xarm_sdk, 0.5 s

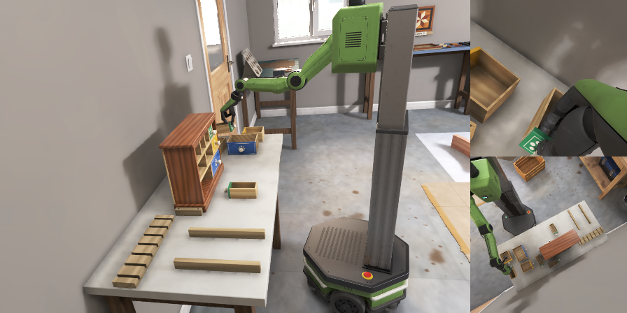R 683 -54 102, -9 -1 -100, 96 25 -9, 2, tips 16 38 124, 23 55 126, 6 55 125, -10 40 59. Base. Camera -111 1383 663, 44 -79 -42, -90 -43 -11
arm.set_servo_cartesian([682.7, -54.1, 102.4, -175.0, -0.4, 104.5])
arm.set_gripper_position(21)
arm.move_thumb(15.6, 37.6, 124.3)
arm.move_index(22.9, 55.3, 125.7)
arm.move_middle(6.2, 54.6, 124.9)
arm.move_ring(-10.0, 40.1, 58.7)
base.move(0.0, 0.0, 0.0)

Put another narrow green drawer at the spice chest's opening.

arm.set_servo_cartesian([674.1, -156.6, 145.5, -174.5, -0.9, 87.8])
arm.set_gripper_position(0)
arm.move_thumb(19.7, 61.0, 114.5)
arm.move_index(20.7, 43.1, 120.7)
arm.move_middle(5.2, 43.8, 119.6)
arm.move_ring(-10.0, 40.2, 59.5)
base.move(0.1, 0.0, 0.0)
